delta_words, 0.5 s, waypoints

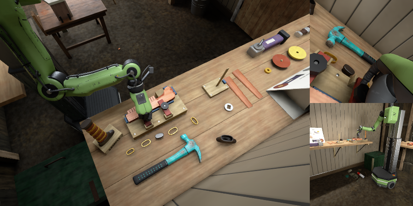R -51 704 286, -8 100 -4, 40 0 -92, 28, tips 16 19 124, 16 81 125, 7 44 74, -10 40 66. Base. Camera 1623, -1 90 43, 100 1 0

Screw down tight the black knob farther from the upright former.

R left 19 down 1 near 11 tipnear 3 ccw 4 tipleft 6 close 5t499500500i499488499m500500499r500500500 B500500499
